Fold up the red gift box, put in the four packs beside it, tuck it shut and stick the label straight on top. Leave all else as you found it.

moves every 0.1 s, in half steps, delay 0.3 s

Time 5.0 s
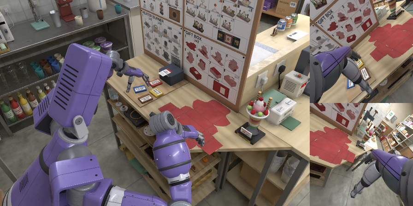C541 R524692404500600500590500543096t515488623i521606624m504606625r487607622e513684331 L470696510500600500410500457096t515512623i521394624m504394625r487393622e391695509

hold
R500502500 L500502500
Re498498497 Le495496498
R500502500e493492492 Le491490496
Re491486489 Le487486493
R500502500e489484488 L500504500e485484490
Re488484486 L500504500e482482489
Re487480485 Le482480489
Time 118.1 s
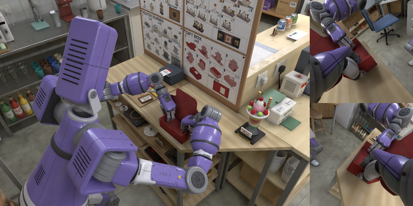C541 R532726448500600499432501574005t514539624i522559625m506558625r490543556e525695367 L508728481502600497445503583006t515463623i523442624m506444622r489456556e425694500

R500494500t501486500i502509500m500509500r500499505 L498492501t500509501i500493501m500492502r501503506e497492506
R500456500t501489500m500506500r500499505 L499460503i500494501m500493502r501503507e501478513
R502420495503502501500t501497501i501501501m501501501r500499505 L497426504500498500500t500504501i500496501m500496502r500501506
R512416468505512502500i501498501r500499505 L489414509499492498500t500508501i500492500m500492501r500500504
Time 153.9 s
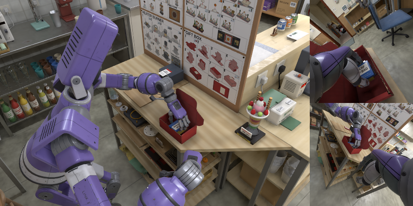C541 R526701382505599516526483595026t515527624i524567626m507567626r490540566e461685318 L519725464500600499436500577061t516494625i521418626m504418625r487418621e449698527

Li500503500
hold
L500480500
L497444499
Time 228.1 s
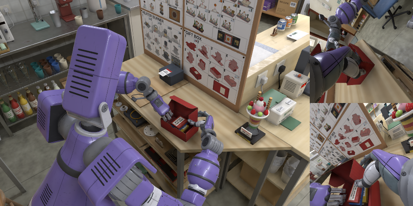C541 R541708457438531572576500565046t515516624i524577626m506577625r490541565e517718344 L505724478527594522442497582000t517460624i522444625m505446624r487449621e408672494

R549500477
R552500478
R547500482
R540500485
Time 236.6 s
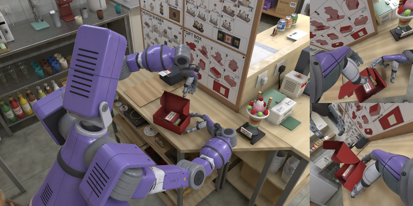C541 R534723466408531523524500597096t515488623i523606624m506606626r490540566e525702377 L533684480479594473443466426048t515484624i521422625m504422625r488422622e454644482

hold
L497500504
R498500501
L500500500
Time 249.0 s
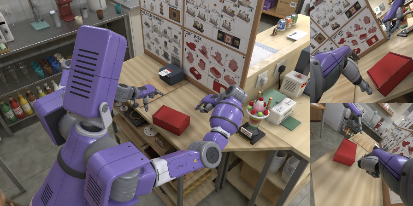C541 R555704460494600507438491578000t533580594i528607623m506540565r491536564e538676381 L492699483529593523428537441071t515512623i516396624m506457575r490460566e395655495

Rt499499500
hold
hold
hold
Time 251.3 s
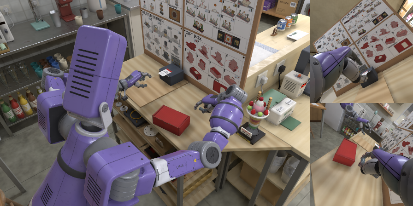C541 R555704460494600507438491578000t532578594i529610621m505540564r490538558e538676381 L481701535566557549454582465019t515476624i515427625m506457574r490460566e373660487

L541540557t501492499i501510498m500500499
L549542542t502481493i503520492m500500497r500500498
L545536532502498499500t500499500i500502500m500500501r500500501
L533526523t499510503i498490504
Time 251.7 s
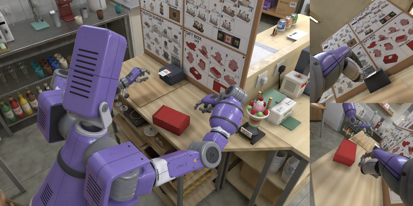C541 R555704461495600507438491578000t532578594i529610621m505540564r490538558e538676381 L484707551572546552463589473008t515469623i516436624m506457574r490460565e385667491

L520514514t499513504i498486504
L508506507
Li500498500
hold
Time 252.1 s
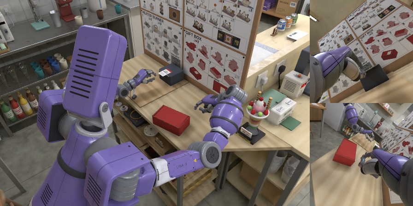C541 R556704461494600507438491578000t532578594i529610621m505540564r490538558e538676381 L491712556572545553463589473010t515470624i515436625m506457574r490460566e395672493

hold
L520504512500494500500e527502503
L538506522500486500500
L543504524500488500500
L535502522
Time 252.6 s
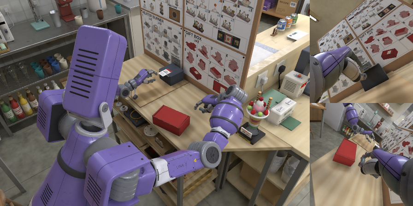C541 R555704460494600507438491578000t532578594i529610621m505540564r490538558e538676381 L491713557572545553464589473013t515473624i515434625m506456575r490460566e398673493

L528498521500498500500
L522498519
L514500513
hold
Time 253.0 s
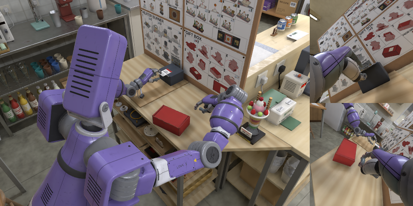C541 R555704460494600507438491578000t532578594i529610621m505540564r490538558e538676381 L500714562568545557465589471013t515473624i515434625m506456575r490460566e407676493

hold
Lt500496500i500502500
Lt500494500i500504500
Li500505500
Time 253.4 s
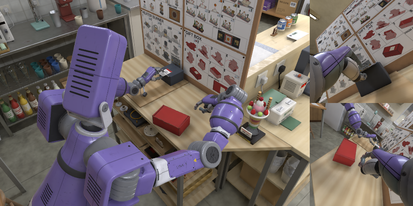C541 R555704460494600507438491578000t532578594i529610621m505540564r490538558e538676381 L502714564568545558466589470013t515473624i515434625m506456575r490460566e410676493

Lt500495500i500505500
Lt500495500i500505500
Li501505500
Lt500495500i501505500
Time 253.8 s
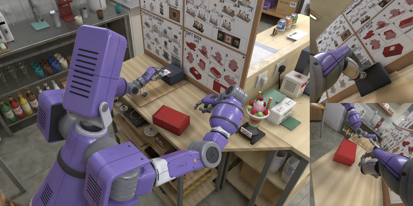C541 R555704460494600507438491578000t532578594i529610621m505540564r490538558e538676381 L502714564568545558466589470004t515467624i515439625m506457574r490460566e409676493

Lt500495500i501505500
Lt500495500i500505500
Lt500499499
Lt500495498i501506498m500500499r500500499
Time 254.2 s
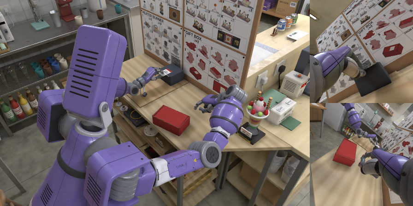C541 R555704460494600507438491578000t532578594i529610621m505540564r490538558e538676381 L502714564568545558466589470000t515461625i516444626m506457574r490460566e409676493

Lt501491496i502510495m500500497r500500497
Lt501489496i502511495
Lm500500497r500500497
Li502512496m500500497r500500497
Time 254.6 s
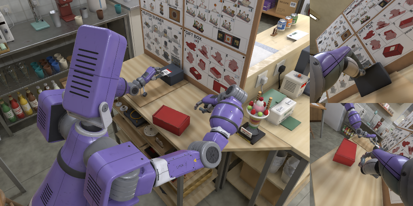C541 R555704460494600507438491578000t532578594i529610621m505540564r490538558e538676381 L502713564568545558466589471000t515459624i516446626m506456573r490460565e409676493

Lm500500497
Lm500500497r500500497
Lm500500497
Lm500500497r500499497
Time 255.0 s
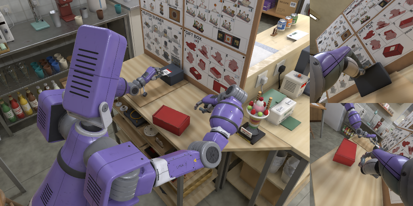C541 R555704460494600507438491578000t532578594i529610621m505540564r490538558e538676381 L502713564568545558466589471000t515458623i516446626m506456569r490460561e410676493

Lm500500497
Lm500500497r500499498
hold
L500500500
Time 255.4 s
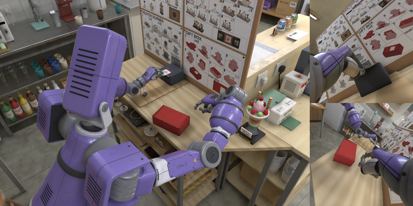C541 R555704460494600507438491578000t532578594i529610621m505540564r490538558e538676381 L502713564568545558466589471000t515458623i516446626m506456566r490459558e410676493

L500498500m500499499r500499499
L500494500
L498486497
L494478494
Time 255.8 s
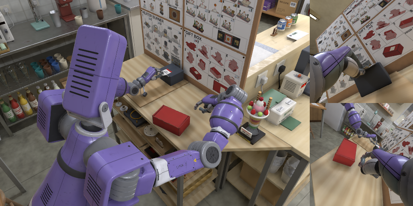C541 R555704460494600507438491578000t532578594i529610621m505540564r490538558e538676381 L502713564568545558466589471000t515458623i516446626m506456564r490458557e409676493

L488466491
L485460490
L484458488
L485460486
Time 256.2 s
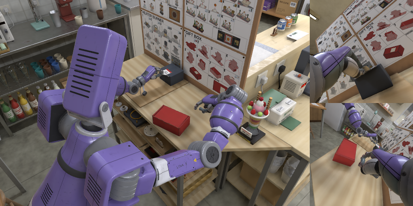C541 R555704460494600507438491578000t532578594i529610621m505540564r490538558e538676381 L501709563568546558465589470000t515458623i517447625m506455563r490457556e406674494

L487468489
L492480493
L496490497
L499496498
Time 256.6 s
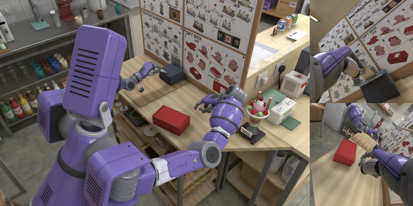C541 R555704460494600507438491578000t532578594i529610621m505540564r490538558e538676381 L498701560568545558466589470000t515458623i517447625m506455563r490457556e398670494

hold
hold
hold
R494504506 L502498458500496500500e483490498
R487508510 L506494416499492498500e473490497
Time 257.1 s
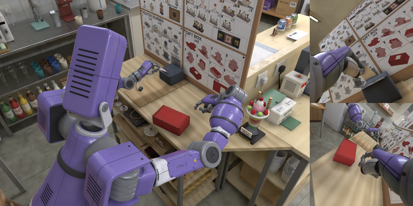C541 R555704460494600507438491578000t532578594i529610621m505540564r490538558e538676381 L497700560568545558466589470000t515458623i517447625m506455563r490457556e397669494

R487508510 L506492393499490498500e475494496
L506492396499490498500e485500497
L507492395499490498500e495502498
L508494397499490498500e504508500
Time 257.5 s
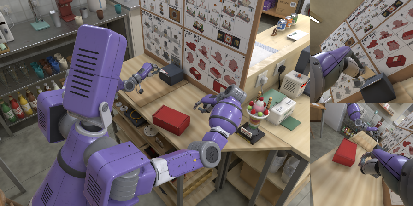C541 R554705462494600507438491578000t532578594i529610621m505540564r490538558e537677382 L498699549566545560467589469000t515458623i517447625m506455563r490457556e393667493

L508494397499490498500e517510502
L509496398497490499500
L514498394498490497500
L514502394498488497500
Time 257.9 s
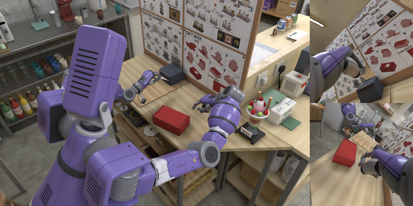C541 R554705462494600507438491578000t532578594i529610621m505540564r490538558e537677382 L499697528562545564471589466000t515458623i517447625m506455563r490457556e393669493

L516508397499488498500
L519512395499488498500e580546492
L519514395498488497500
L520514397498488497500e582574466
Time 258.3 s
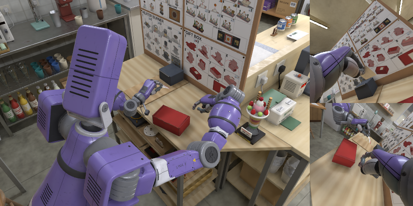C541 R554705462494600507438491578000t532578594i529610621m505540564r490538558e537677382 L501697506558545568475589462000t515458623i517447625m506455563r490457556e403676493

L521516399499488498500e571596446
L522520405499488498500i502511495r500499500e561600433
L524522436499492498500e540580441
L523524471501496497500e518552458
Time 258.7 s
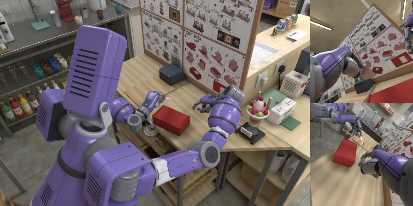C541 R554705462494600507438491578000t532578594i529610621m505540564r490538558e537677382 L505700485552545572480589459000t515458623i517447625m506455563r490457556e420690486

L517520490e506532474
L511512496500500500500e499520482
L505506497e496514489
Le495512491
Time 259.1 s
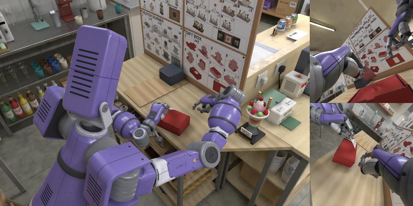C541 R554705462494600507438491578000t532578594i529610621m505540564r490538558e537677382 L509705473549545575483589458000t515458623i517447625m506455563r490457556e425703477

hold
Lt502493498
hold
hold
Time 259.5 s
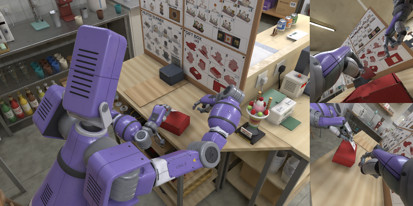C541 R554705462494600507438491578000t532578594i529610621m505540564r490538558e537677382 L510706473549545575483589458000t515458623i517447625m506455563r490457556e425706475

R460520515 L503508501502498499500
R423538530500498500500e483542498 L504516500e497516483
R406546537 L503522498501498497500e493522479
R418538537 L500520500e492520482
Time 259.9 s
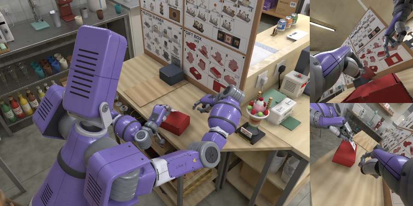C541 R553705462494600507438491578000t532578594i529610621m505540564r490538558e537679382 L510706473549545575483589458000t515458624i517447625m506455563r490457556e425706475

R434530533 L500512500e494510490
R454522528
R473520517
R490524506
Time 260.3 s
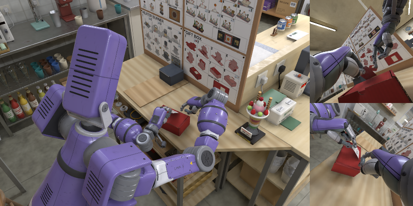C541 R535714470495600507437491577000t532578594i529610621m505540564r490538558e532687384 L511710473548544576485590458000t515458624i517447625m506455563r490457556e423710471

R500520500
R500520500
R500520500i499498501
R500520500 Lt502491497i501510496
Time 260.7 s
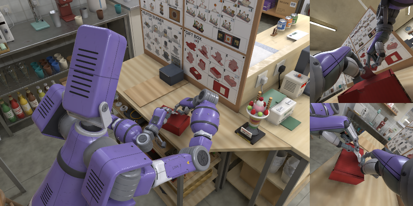C541 R530718473494600507437491577000t532578594i529611621m505540564r490538558e530689385 L511710473548544576485590458000t515458624i517447625m506455563r490457556e423709471

R500520500i498496502
Ri498495502
hold
Ri498494502
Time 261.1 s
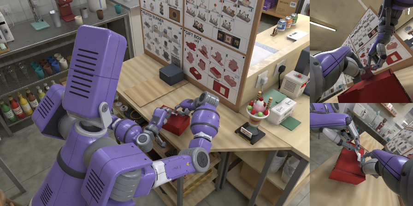C541 R531720473493599509437488577000t532578594i530613620m505540564r490538558e529690384 L511710473548544576485590458000t515459624i517448625m506455563r490457556e423709471

Ri498493503
Ri498492503
R500514500
R500504500i497491503 L500502500
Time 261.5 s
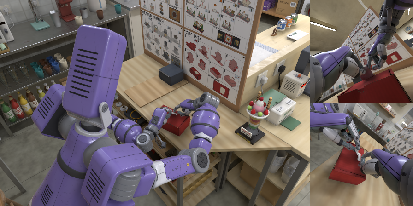C541 R531720473492599510437487577000t532578594i530613620m505540564r490538558e529690384 L511710473548544576485590458000t515459624i517448625m506455563r490457556e423709471

R500492500 L499504498e494512490
R502486499i497491503 L499506498e492516486
R501482497 Le492514486
R493486488i500498501 L500504500
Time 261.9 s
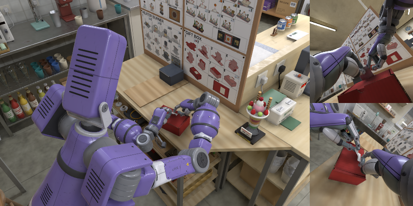C541 R530719473492599509437488577000t532578594i529611621m505540564r490538558e529689385 L511710473548544576485590458000t515459624i517448625m506455563r490457556e423710470

R486496480i502505499
R488512484i502506498 L500504500
R496520493 L499504498
R500524500i501502499
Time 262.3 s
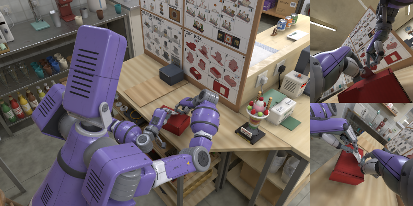C541 R530716471494600507437491577000t532578594i527604623m505540564r490538558e530690383 L511711472548544576485590458000t515459624i517448625m506455563r490457556e421712469

R500524500 L500502500
R498522501
Lt502492498i501507498
Lt501497499i501502499
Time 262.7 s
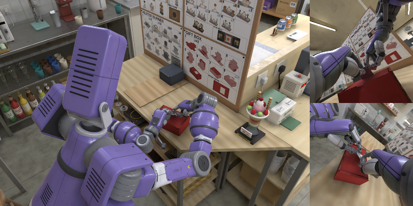C541 R529719470494599508437490577000t532578594i529610621m505540564r490538558e530692381 L511712472548544576485590458000t515459624i517448625m506455563r490457556e421712469

Ri499498501 Lt500501500i500499500
R498516501 Lt500502500
Lt500502500i499498500
Ri499497502 Lt501502500i500497500
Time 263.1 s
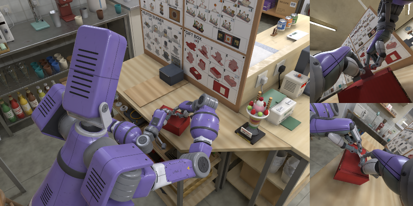C541 R529720470493599509437488577000t532578594i529611620m505540564r490538558e530692381 L511712472548544576485590458000t515459624i517447625m506455563r490457556e421712468

Lt501507500i499494500m500500502r500501501
Ri499496502 Lt501511500i499491500m500499504r500502505
Lt501512500m500500505r500501505
Lt501509500i499495501m500503505r500501505
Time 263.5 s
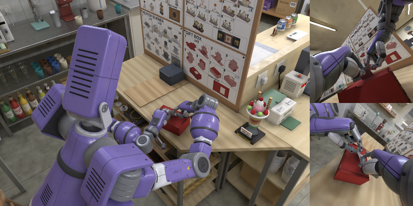C541 R529720470492599510437488577000t532578594i529612621m505540564r490538558e530693381 L511712472548544576485590458000t514462624i517445625m506455563r490457556e421712468

Lm500502505r500501505
Lt502503500m500501505
Lt502501500m500499503r500501503
Ri500496502 Lt502499500m500500502
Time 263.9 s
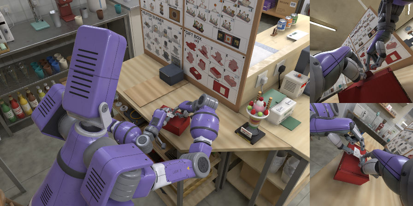C541 R529720470492599510437488577000t532578594i529611621m505540564r490538558e530693381 L511712472548544576485590458012t514474624i515437625m507457569r490458562e421712469

Lm500500501
Lt502498501
Ri500497501 L500500500t502497501
L493502492
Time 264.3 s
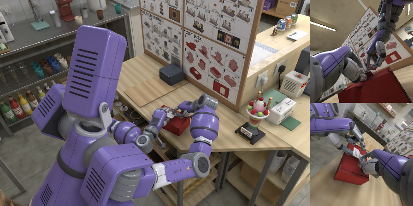C541 R529720470492599510437488577000t532578594i529611621m505540564r490538558e530693381 L511712472548544576485590458013t514475624i515436626m507457573r490460566e421712469

L487502485t501498500e488514484
Ri499496501 L483502478t499499500e483524473
Ri499495501 L482498476e481526470
Ri499494502 L479498475e481526470
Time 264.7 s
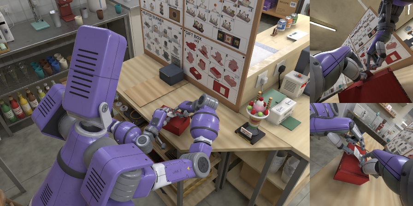C541 R529720470492599510437488577000t532578594i529612621m505540564r490538558e530692381 L510712471548544576485590458011t516472625i515436626m507457574r490460566e420714467

L474492478e481516479
L453476490e460510490
Ri499493502 L431456504e436500501
L421450515
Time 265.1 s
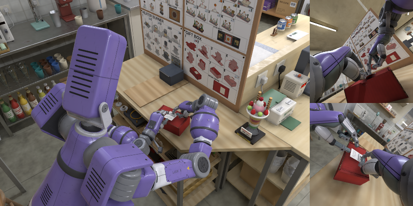C541 R529720470492599510437488577000t532578594i529611620m505540564r490538558e530693381 L506711465548544576485589458010t515471625i515436626m507457574r490460566e416718462

Ri499492503 L430454519
L452468516
Ri499492503 L472480511
L488492507
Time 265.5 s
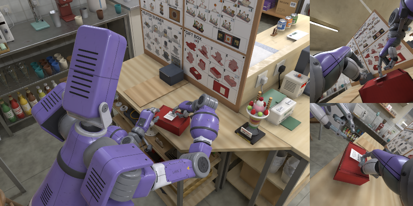C541 R528720470492599510437488577000t532578594i529611620m505540564r490538558e530692381 L492702466549544576484589458010t515471625i515436626m507457574r490460566e403716464

L495498503500498500500
Ri499492503
L501500502
hold
